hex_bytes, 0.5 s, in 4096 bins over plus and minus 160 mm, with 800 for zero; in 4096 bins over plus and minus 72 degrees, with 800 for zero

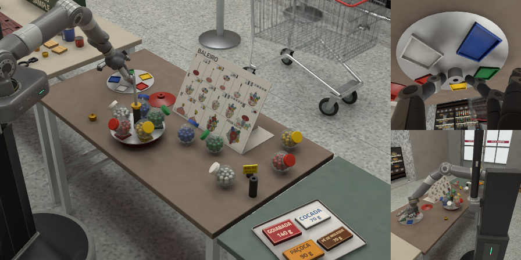R -344 1461 2536, 44 87 22, -29 -10 95, 42, tips 0 -34 176, 30 123 159, 0 31 178, -30 122 159. Base. Camera 1493, -1 58 82, 100 1 0

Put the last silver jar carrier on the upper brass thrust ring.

800800800800800800E5A8008647FF8008008008007A67FF800800800800800800
